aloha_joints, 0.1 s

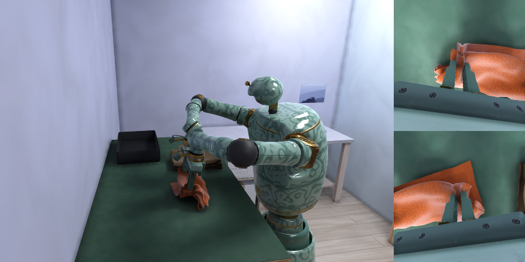R joints 120 25 -105 108 -116 91 -126, 511 -78 98, 17 -1 -99, 0 -100 1, 9. L joints 119 28 -103 108 -118 93 -128, 512 88 97, 17 -1 -99, -1 -100 0, 15. Torso joints 208. Base. Camera 685 1132 677, -18 -94 -30, -98 18 1
[2.069, 0.483, -1.806, 1.893, -2.051, 1.620, -2.229, 0.13, 2.100, 0.438, -1.840, 1.876, -2.019, 1.595, -2.198, 0.08, 0.208, 0.000, 0.000, 0.000]

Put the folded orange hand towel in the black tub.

[2.066, 0.482, -1.807, 1.890, -2.053, 1.617, -2.229, 0.09, 2.097, 0.437, -1.842, 1.873, -2.021, 1.593, -2.199, 0.06, 0.208, 0.000, 0.000, 0.000]
